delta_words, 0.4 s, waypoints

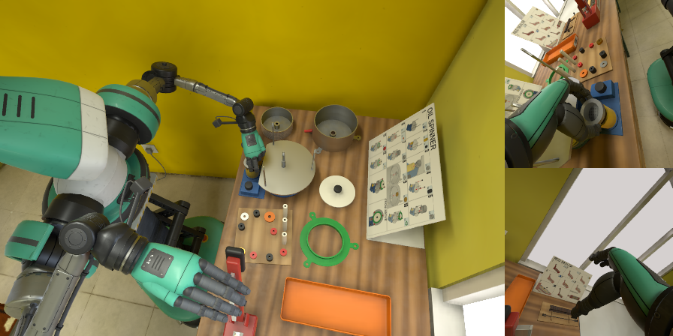R -106 558 97, 46 87 -19, 80 -50 -32, 96, tips 15 -12 123, 21 106 124, 4 106 125, -13 107 122, -28 104 102. L -89 1038 624, 0 100 0, -25 0 97, 48, tips 16 -15 124, 24 -79 125, 6 -78 125, -11 -43 56, -22 -42 51. Base. Camera 1129, -7 86 50, 100 8 0

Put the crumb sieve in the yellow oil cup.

R right 0 L down 8 near 1 close 15t501482497i499509499m500509498r500500500l501501501 B500500500
